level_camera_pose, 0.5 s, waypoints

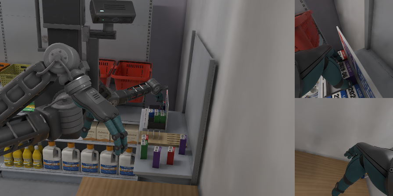R -85 389 648, 1 100 0, 90 -1 -43, 96, tips 15 -12 123, 21 106 124, 4 106 125, -13 107 122. L 164 839 1917, 31 95 -2, -4 -1 -100, 38, tips 15 -11 125, 14 -82 125, 6 -44 63, -10 -43 56. Base. Camera 953, 3 38 92, 100 -7 0
R479597412501600500590499457096t500500500i500500500m500500500r500500500 L541710729531595498496499400038t500500500i500500500m500500500r500500500 B500500500

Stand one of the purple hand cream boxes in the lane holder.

L541705729531595498496499400040t500502500i500499500m500501510r500502509
